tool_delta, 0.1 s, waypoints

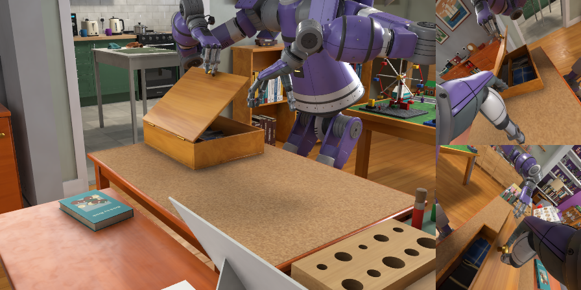R -26 193 1443, -5 100 -3, 57 0 -82, 8, tips 15 31 124, 16 62 125, 7 45 63, -11 43 56. L 155 261 1208, 0 100 0, 81 0 -58, 96, tips 15 12 123, 21 -104 125, 4 -106 125, -13 -107 122. Base. Camera 1239, 0 30 95, 100 1 0

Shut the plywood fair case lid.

R525500523500503500492t502522493i503478492m500500500r500500500 L500500500500500501500t500500500i500499500m500500500r500500500 B500500500
